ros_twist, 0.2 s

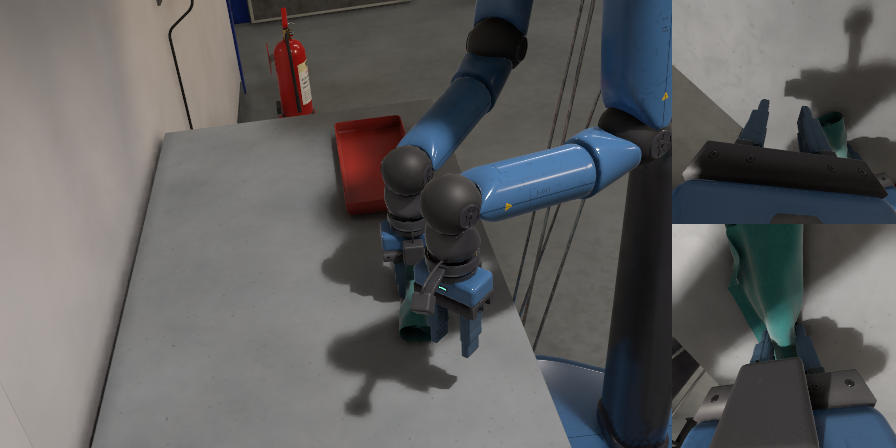R 353 139 14, 0 0 -100, 100 -5 0, 31. L 322 343 82, 0 0 -100, 71 -71 0, 40. Base. Camera 452 1141 847, 1 -82 -57, -99 6 -11

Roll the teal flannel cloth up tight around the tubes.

right_twist: {linear: {x: -0.001, y: -0.001, z: -0.014}, angular: {x: 0.00, y: 0.00, z: 0.00}}
right_gripper: {position: 0.022}
left_twist: {linear: {x: 0.000, y: 0.000, z: 0.000}, angular: {x: 0.00, y: 0.00, z: 0.00}}
left_gripper: {position: 0.040}
cmd_vel: {linear: {x: 0.000, y: 0.000}, angular: {z: 0.00}}
